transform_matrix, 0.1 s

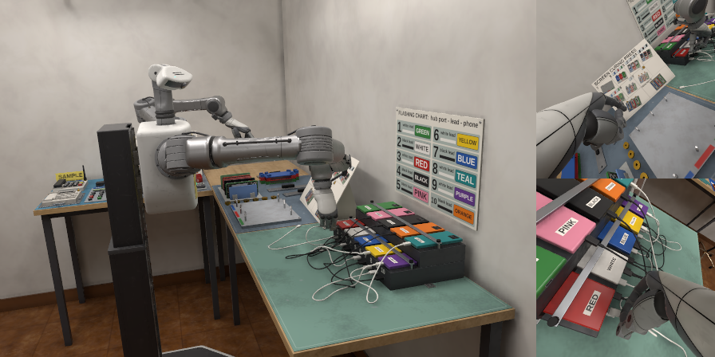R 586 -125 67, 12 42 -90, -16 -89 -43, 0, tips 19 44 123, 19 58 124, 7 49 68, -11 46 60. L 379 409 282, 0 0 -100, -97 24 0, 0, tips 27 -86 102, 31 -119 131, 6 -43 70, -10 -41 63. Base. Camera 37 -1549 633, 22 95 -24, 97 -24 -5
right matrix: 0.980 -0.156 0.123 0.586 -0.194 -0.888 0.417 -0.125 0.044 -0.433 -0.901 0.067; gripper: 0.000; thumb: 0.019 0.044 0.123; index: 0.019 0.058 0.124; middle: 0.007 0.049 0.068; ring: -0.011 0.046 0.060
left matrix: -0.237 -0.971 -0.001 0.379 -0.971 0.237 -0.002 0.409 0.002 0.001 -1.000 0.282; gripper: 0.000; thumb: 0.027 -0.086 0.102; index: 0.031 -0.119 0.131; middle: 0.006 -0.043 0.070; ring: -0.010 -0.041 0.063
base: 0.000 0.000 0.000

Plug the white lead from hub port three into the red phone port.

right matrix: 0.980 -0.155 0.124 0.593 -0.197 -0.832 0.519 -0.126 0.022 -0.533 -0.846 0.067; thumb: 0.020 0.054 0.119; index: 0.021 0.049 0.119; middle: 0.007 0.049 0.069
left matrix: -0.237 -0.972 -0.001 0.378 -0.972 0.237 -0.001 0.408 0.001 0.001 -1.000 0.282; thumb: 0.027 -0.085 0.103; middle: 0.006 -0.043 0.069
